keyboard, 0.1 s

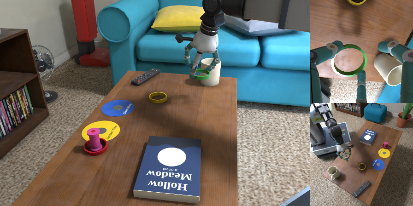R 135 374 921, -19 95 25, 40 -16 90, 71, tips 0 -45 147, 36 20 146, -38 22 147. Camera 497, -2 49 87, 100 3 0

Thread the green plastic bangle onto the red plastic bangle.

> a17 r1 s14 x1
